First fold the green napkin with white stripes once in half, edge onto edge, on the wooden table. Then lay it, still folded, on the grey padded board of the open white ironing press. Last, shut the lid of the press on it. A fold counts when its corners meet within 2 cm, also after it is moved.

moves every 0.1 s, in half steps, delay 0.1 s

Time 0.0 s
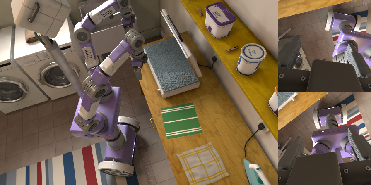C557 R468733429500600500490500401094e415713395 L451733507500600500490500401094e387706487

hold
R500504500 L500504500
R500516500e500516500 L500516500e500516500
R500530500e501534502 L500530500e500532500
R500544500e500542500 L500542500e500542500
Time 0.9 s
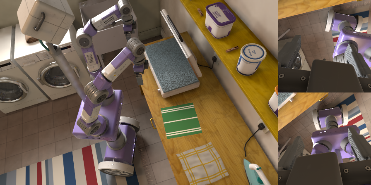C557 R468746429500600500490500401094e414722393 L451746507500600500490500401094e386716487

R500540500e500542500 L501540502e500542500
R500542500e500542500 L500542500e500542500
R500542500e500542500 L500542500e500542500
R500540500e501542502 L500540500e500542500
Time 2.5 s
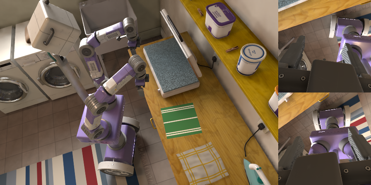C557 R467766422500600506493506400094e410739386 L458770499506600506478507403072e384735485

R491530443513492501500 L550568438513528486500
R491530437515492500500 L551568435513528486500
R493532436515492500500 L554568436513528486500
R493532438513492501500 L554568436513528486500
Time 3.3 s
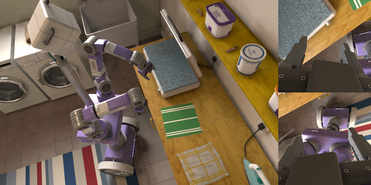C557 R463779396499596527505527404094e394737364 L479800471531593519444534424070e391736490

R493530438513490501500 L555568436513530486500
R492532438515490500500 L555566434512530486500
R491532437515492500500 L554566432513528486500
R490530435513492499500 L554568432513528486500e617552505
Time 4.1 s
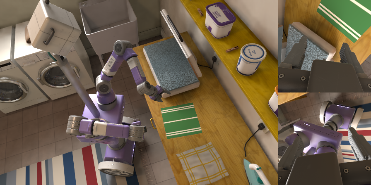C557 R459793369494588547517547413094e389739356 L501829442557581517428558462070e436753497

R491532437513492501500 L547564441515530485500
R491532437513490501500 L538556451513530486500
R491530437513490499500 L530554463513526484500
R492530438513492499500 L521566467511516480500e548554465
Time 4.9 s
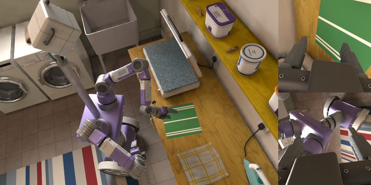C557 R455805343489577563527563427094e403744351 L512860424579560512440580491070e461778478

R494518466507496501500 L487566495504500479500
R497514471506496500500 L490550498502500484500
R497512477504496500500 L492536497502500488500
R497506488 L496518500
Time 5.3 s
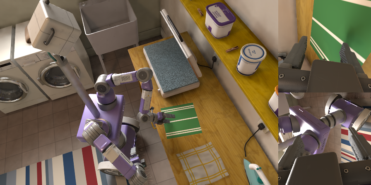C557 R454808336486573567529567432094e409748348 L510873422586549513452587493070e467791469

R498502496500500500500 L498506501
L498500501500500500500
hold
L500500500
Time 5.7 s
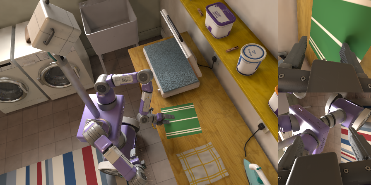C557 R454809335486573567530568433094e410749347 L509874422587547513454588493070e468794467

L500502500
L501504502
L500506500
hold
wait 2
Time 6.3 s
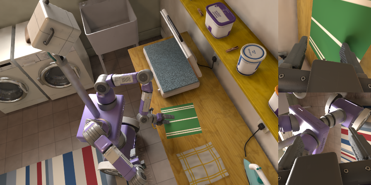C557 R454809335486573567530568432094e410749347 L509875422587547513454588493069e468794467

L489504494500496500500
L475504487500492500500
L462506481501490502500
L456506477501488502500
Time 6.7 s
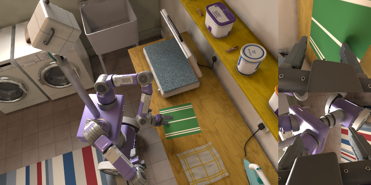C557 R454809335486573567529568432094e410749347 L506874421587546516455589491069e468795464

L450506473499486503500
L445506473499484503500
L449506476501486502500
L454506478501488502500
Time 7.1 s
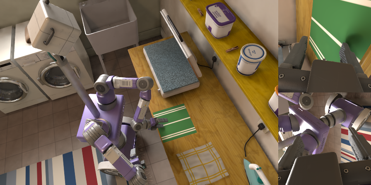C557 R454809335486573567529568432094e410749347 L495875416585546525456589487069e468799455

L462506481499488503500
L470506485499490503500
L481504491
hold
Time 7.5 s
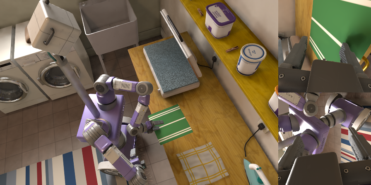C557 R454809335486573567529568432094e410749347 L488875412583546532457589483069e466802447

hold
hold
hold
L492496490502500499500e492492482
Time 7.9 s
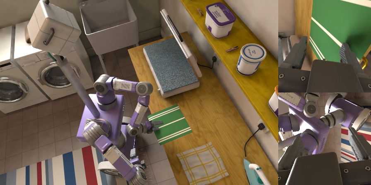C557 R454809335486573567529568432094e410749347 L488875412583546532457589483069e466802447

L481488482503500497500e484482461
L471488471503498492500e472478438
L462496462504498490500e460478419
L455504454504500490500e449488409
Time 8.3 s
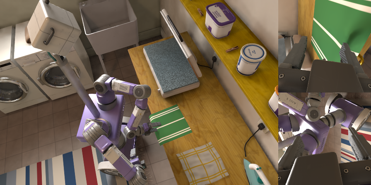C557 R454809335486573567529568432094e410749347 L483873408584542533461591485070e463799439

L453506450504500490500e438494404
L463524457507500486500e435510408
L477544466507500482500e436534414
L497554477506500482500e439546426
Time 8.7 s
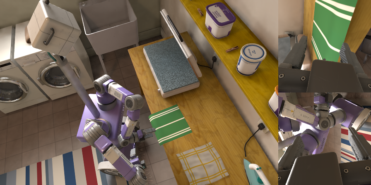C557 R454809335486573567530568432094e410749347 L475877398588532535470595489070e450798419

L513552486506500484500e446542443
L528532499504500490500e464522465
L537512511e486502488
L537502515e501490502
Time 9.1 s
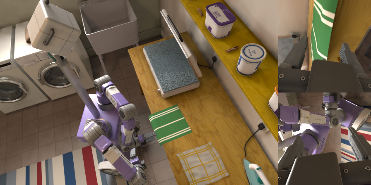C557 R454809335486573567530568432094e410749347 L478885396591521536480598492070e439806407

L530502514500500500500e507496506
L516500506e507498506
hold
hold
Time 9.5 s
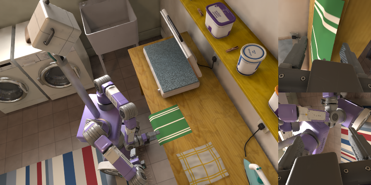C557 R454809335486573567529568432094e410749347 L483886398591521536480598492070e439805408

hold
L500500500500500500460
L500500500500500500460
L500500500500500500460
hold
L499500498500500500460
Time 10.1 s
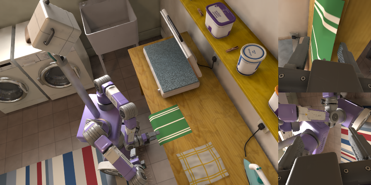C557 R454809335486573567529568432094e410749347 L483885398591521536480598492053e440805408

L499500498500500500460
L500500500500500500469
hold
L498504501
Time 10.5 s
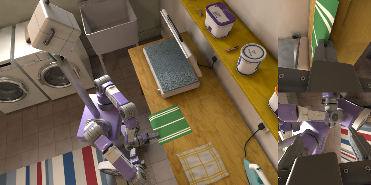C557 R454809335486573567530568432094e410749347 L484884398591520536481598492002e439805408

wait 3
L497508499
L496508500
L495508498
hold
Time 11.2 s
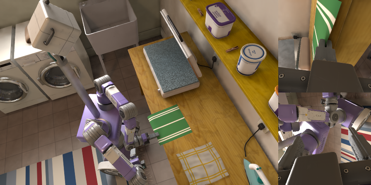C557 R454809335486573567529568432094e410749347 L483884398591520536482598493002e439805407

hold
hold
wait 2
L496506500495502513500
L495504498491502525500
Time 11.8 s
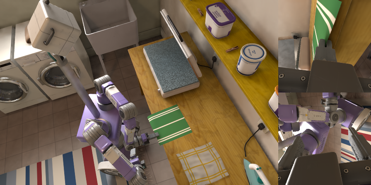C557 R454809335486573567530568432094e410749347 L483884398591520536481598492002e439805407

L496504500488500533500
L496504500487500536500
L495502498485500537500
L493500499486500538500
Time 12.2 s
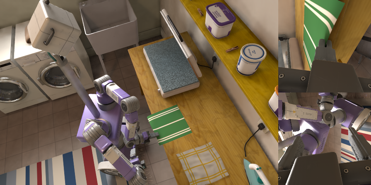C557 R454809335486573567529568433094e410749347 L483884398584543532460590485002e444795414

L493498499486500538500
L495496498485500537500
L492494497485500537500
L492492497485500537500e530472566
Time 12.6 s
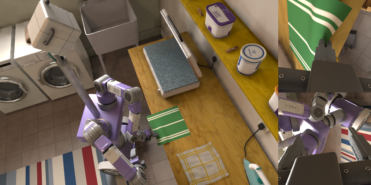C557 R454809335486573567529568433094e410749347 L481883397569567527437574476002e450786425

L492492497487500536500
L493492499486500534500
L492488497484500535500
L490484496485500537500
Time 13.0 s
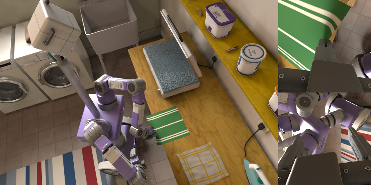C557 R454809335486573567529568433094e410749347 L479881397549585519420552469002e456780438

L489480494487500536500
L487478495487500536500
L485476495485500537500
L485472495484500535500
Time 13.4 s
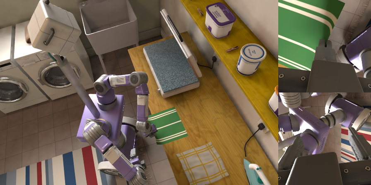C557 R454809335486573567529568433094e410749347 L476877395524597509410526465002e459778451

L484470494486500534500
L484466492488500533500e516518543
L484450494491500521500
L488436496
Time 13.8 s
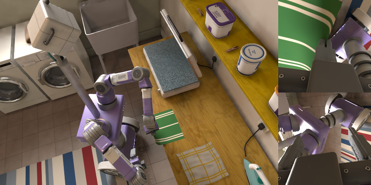C557 R454809335486573567529568433094e410749347 L473869394500600499407500464002e462780461

L488438496
L490450496
L497472497
hold
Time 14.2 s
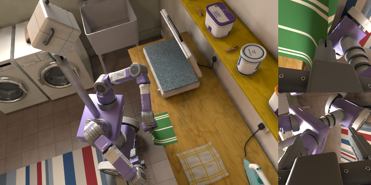C557 R454809335486573567529568433094e410749347 L471857393499600499407499464002e460774464

hold
hold
hold
hold
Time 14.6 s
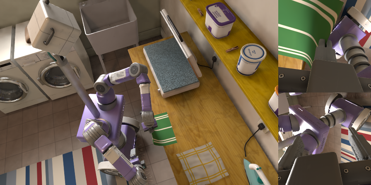C557 R454809335486573567529568433094e410749347 L471857393499600499407499464002e459774464

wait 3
L499500492
L497500484
L496500486
hold
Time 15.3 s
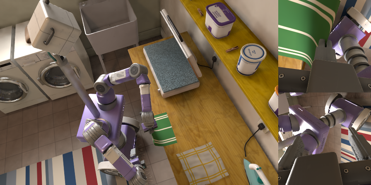C557 R454809335486573567529568432094e410749347 L471857391499600499407499464002e459774462

hold
hold
hold
hold
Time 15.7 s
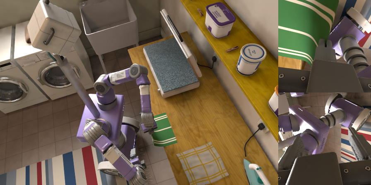C557 R454809335486573567529568432094e410749347 L470857391499600499407499464002e459774461

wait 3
L519506503500504504500
L538512508499506507500
L552518511499508507500
L557522513497508508500e521542509
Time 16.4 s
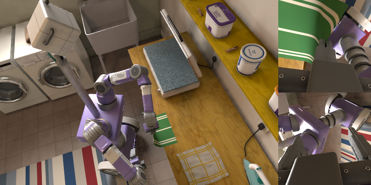C557 R454809335486573567529568432094e410749347 L474858392497600499406496466002e461777462

L558528515496508510500e525552507
L558532515495506515500e523556503
L553538512494504518500e521560498
L547546513495502519500
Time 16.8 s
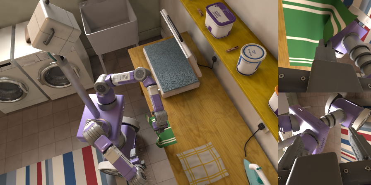C557 R454809335486573567529568432094e410749347 L487864394488599497405488472002e466787463

L542550513493500520500
L542548513493500520500
L540546512494500518500
L534540508495500515500
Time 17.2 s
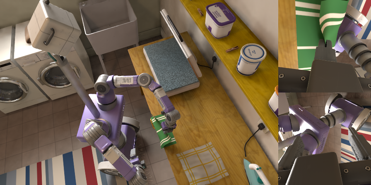C557 R454809335486573567529568432094e410749347 L497874397473596492408472473002e469801460

L525532507496500512500
L518524506497500508500
L510514504
L505504502501500502500
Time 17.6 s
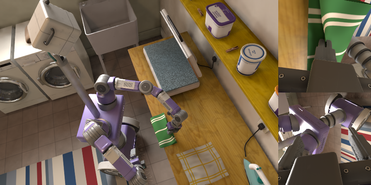C557 R454809335486573567529568432094e410749347 L502881399464593489411462474002e469812454

hold
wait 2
L500500500
L500500500500500500522
hold
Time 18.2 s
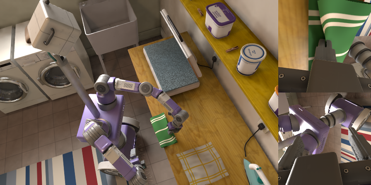C557 R454809335486573567529568432094e410749347 L503882399463592490411462474002e469813453

hold
hold
hold
hold
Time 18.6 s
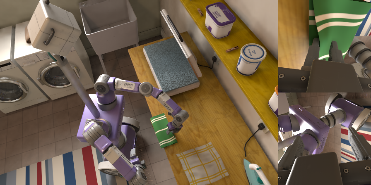C557 R454809335486573567529568433094e410749347 L503882399463592490411462474024e469813453

hold
L502494499
L504484500
L508470503
L510462504
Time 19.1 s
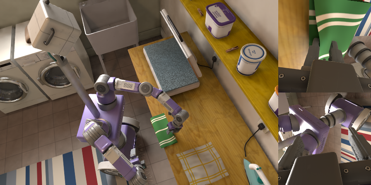C557 R454809335486573567529568433094e410749347 L503880399463592490411462474024e469812452

L512460502
L512460502
L510470502
L504486500
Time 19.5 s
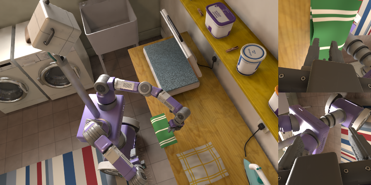C557 R454809335486573567529568433094e410749347 L506872400463592490411462474024e468809450

hold
L500500500
R500500500500500500468 L501500502500500500538
R504506505501506502500 L495498504502498495500
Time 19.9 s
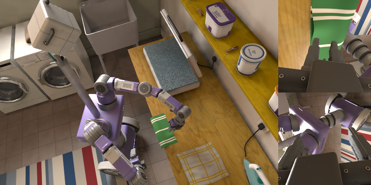C557 R454809335486573567529568433094e410749347 L506870400463592490411462474024e468809450

R510516509502516504500 L489496509508498488500
R517524515503524507500 L481494512513498484500
R520528517501528508500 L476492515514498481500e500452546
R523534519502532510500 L475490517515498479500e496450543
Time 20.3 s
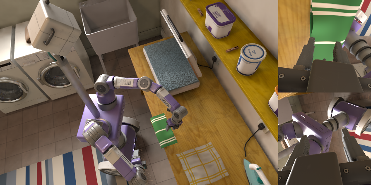C557 R457813337492571569518570430062e410749347 L504869402472596496409472471048e468802456

R524536520502534510500 L472490521516498476500
R526538520504536509500 L469490519518498475500
R526536520504538509500 L468490518520498474500
R526536520502536510500 L467490520520498474500
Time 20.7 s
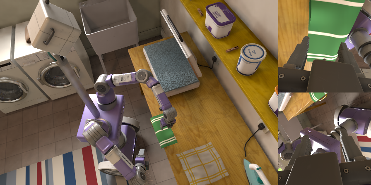C557 R462821341505570572494572431062e410749347 L498867406490599507406493467062e467791464

R526536520502536510500 L467492520518498475500
R526538520502536510500 L467496520518498475500
R525538518503536512500 L468498518520496474500
R525538518503536512500 L468500518520496474500
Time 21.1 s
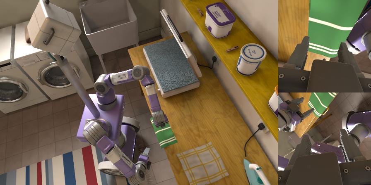C557 R467829346518569570471572437062e410748348 L490866410509597521407516466062e462780463

R525538518504536509500e505498511 L468502516518496475500
R523536519504538509500 L466506517518496475500
R522536517502536510500 L466508517520496474500
R520536516502536510500 L466508517519496473500e487494458
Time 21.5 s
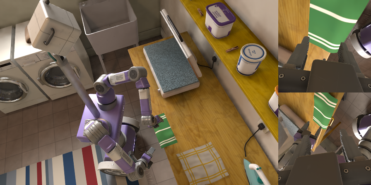C557 R473837350531569565449570450062e411748350 L483867414527590534414538467062e458773457

R518536516502536510500 L466510517519496473500
R516534517502536510500 L466512517518496475500
R516536517502536510500 L465512515518496475500
R518550527505526502500 L470514512517496473500
